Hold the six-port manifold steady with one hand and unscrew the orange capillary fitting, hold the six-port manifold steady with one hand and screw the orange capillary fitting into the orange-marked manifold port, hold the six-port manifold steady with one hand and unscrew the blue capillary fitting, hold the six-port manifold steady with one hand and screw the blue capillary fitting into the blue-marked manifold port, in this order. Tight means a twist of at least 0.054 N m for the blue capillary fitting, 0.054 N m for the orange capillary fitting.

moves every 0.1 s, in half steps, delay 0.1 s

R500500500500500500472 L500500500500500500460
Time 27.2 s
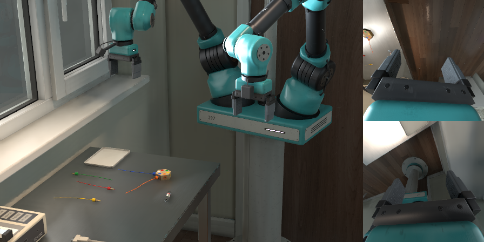C519 R449634772499600500418500557094 L552642671500600500582500442094

R503504495 L498500498500498502460
R507510486500498500500 L494500499503494503460
R517522467500496500500 L485502497509484510460
R529538446500492500500 L474502494514472517463
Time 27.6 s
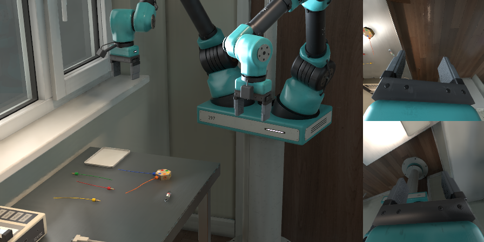C519 R450636769499600500417500556071 L551642671498600502584503445071

R536548432500490500500 L468502493519466520500
R539552426500490500500 L464502494521464522500
R542554423500490500500 L464502494525464521500
R543556420500490500500 L463500492527464520500
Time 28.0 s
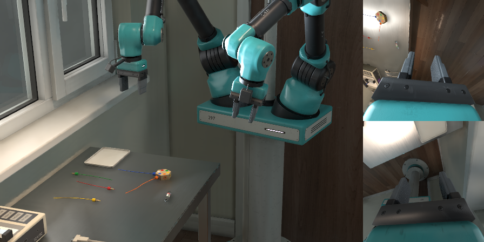C519 R458646754499600500413499550066 L544642670481597513593522470039

R543556420500490500500 L461500492529464520500
R540552425498490498500 L464500494529466518500
R538552424498490498500 L463500492531466518500
R543556420500490500500 L463500492535464517500
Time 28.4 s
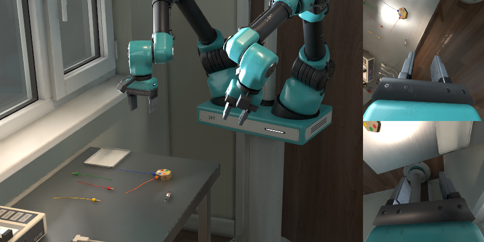C519 R467658737500600500410500543066 L536642668463589526592538502039

R543556420500490500500 L463500492537468516500
R542554421500490500500 L463498492536470514500
R540554423498490500500 L465498491538472512500
R542556423498490500500 L466498493538474512500
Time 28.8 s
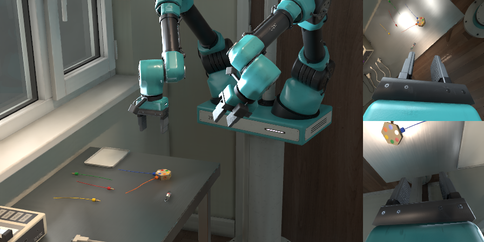C519 R477670720500600501407500536066 L528642666446576537583543535039

R542558423500490500500 L474500494531480509500
R536556432500492500500 L485500495518488506500
R526552451498494498500 L491498498509494502500
R516550470498496498500
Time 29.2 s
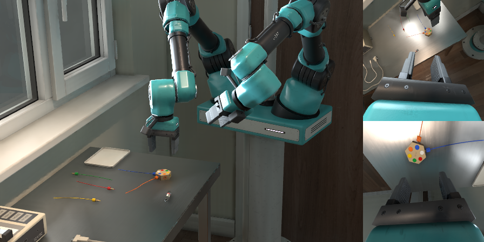C519 R485682705500600500405500530066 L523642665437565542575539553039

R506538488500498500500
R501520496
R500508500
R500502500
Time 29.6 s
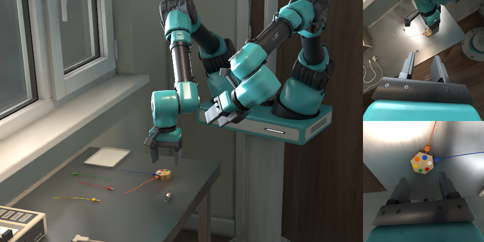C519 R486689702500600500404500528066 L523642665437565543575538554039

hold
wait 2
R498510498500498500500
R496522499500496500500
R494530499500496500500
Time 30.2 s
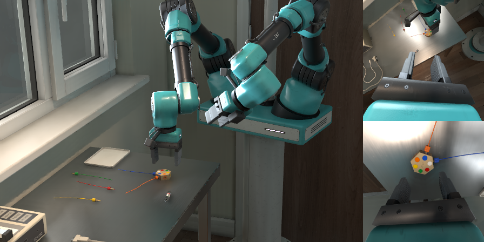C519 R486690702500600500404500528066 L523642665437565543575538554039

R496532499500496500500
R498532498
R500526500
R500516500
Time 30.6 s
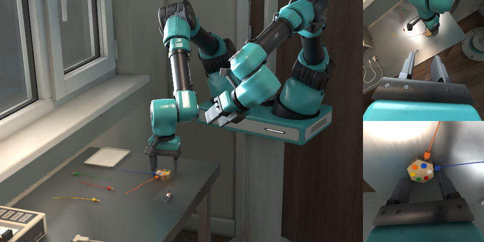C519 R485697702500600500403500525066 L523642665437565543575538554039

R500508500
hold
R500500500500500500460
R500500500500500500460
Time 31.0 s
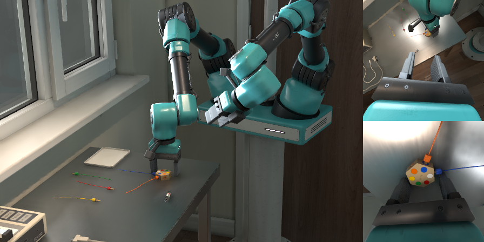C519 R485699702500600500403500525066 L523642665437565543575538554039

R500500500500500500460
R500500500500500500460
R500500500500500500460
R500500500500500500490
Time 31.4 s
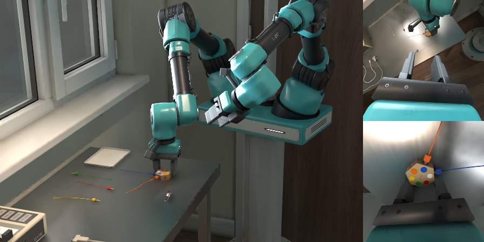C519 R485699702500600500403500525045 L523642665437565543575538554039

R500500500500500500490
R500500500500500500490
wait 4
R500492500
R500484500
R500470500498494498500
R500462498495488497500
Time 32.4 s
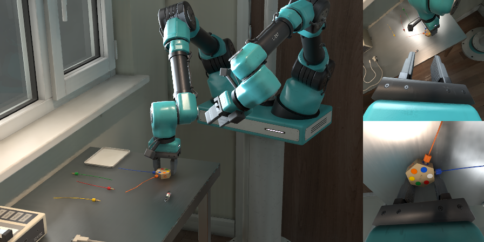C519 R485697702500600500403500525044 L523642665437565543575538554039

R499464496492474492500
R497472495489460488500
R497476495487452487500
R497480495485452487500
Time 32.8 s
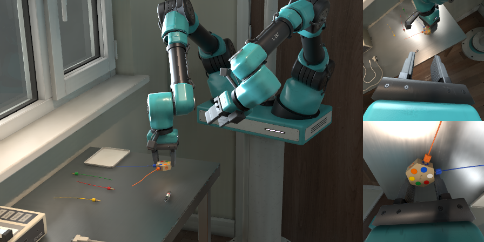C519 R485690701506600495400506506044 L523642665437565543575538554039

R497482495483452487500
R497482495481452490500
R499480494479452490500
R497480495477452491500
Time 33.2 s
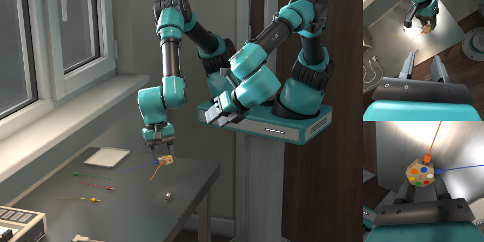C519 R485686700518598487406513469044 L523642665437565543575538554039

R497480495476452493500
R497480495476452493500
R496480493474454494500
R497480495472454494500
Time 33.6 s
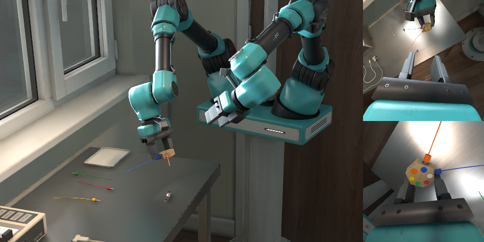C519 R484682699529593479424510436044 L523642665437565543575538554039

R497480495470454496500
R497478495469454497500 L500502500
R497480495467456497500 L498504502
R497480495467458499500 L491508506
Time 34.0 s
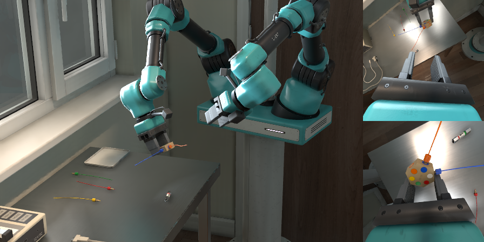C519 R483677698541587472451495413044 L523642665437565543575538554039

R497480495467460499500 L475524518
R497482495471464500500 L458544530
R497488497478476501500 L441560540
R500494500487486499500 L434566544
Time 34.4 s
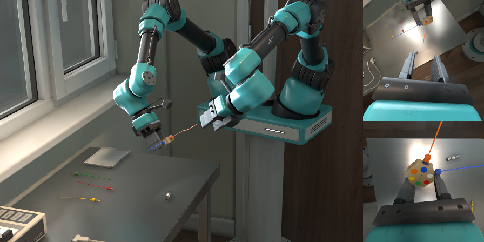C519 R483673696550579466478473406044 L518647669437565543575538554039

L431566548
L437556549
L444532554
L454510558
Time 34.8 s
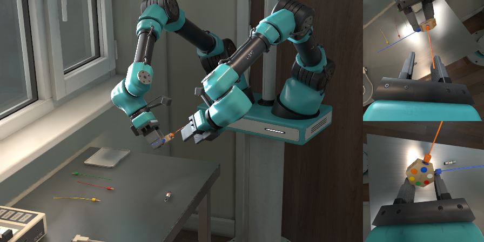C519 R483672696553577465484468407044 L503661679437565543575538554039

L465500547
L476502532
L486502518
L494502508
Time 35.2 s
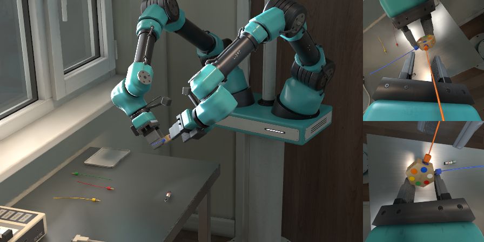C519 R483672696553577465484468407044 L495662689437565543575538554039

hold
L500500500
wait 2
L497500503490510509479
L495500503477524517500
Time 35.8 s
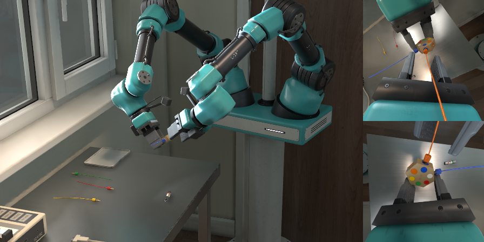C519 R483672696553577465484468407044 L495663690437565543575538554039

L491502504465536524500
L489502505455544529500
L489502505452548531500
L488502503452550531500
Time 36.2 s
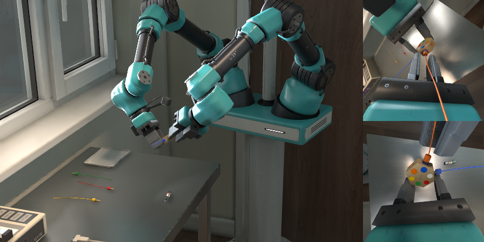C519 R483672696553577465484468407044 L493663691436564543576561522018

L489504505450552532500
L489502505450552534500
L489502505456548531500
L491504504465538524500
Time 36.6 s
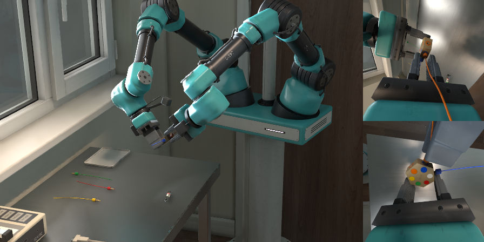C519 R483672696553577465484468407044 L490663692437565543557576470018

L493504504479522515500
L496502501491508506483
hold
L500500500500500500500
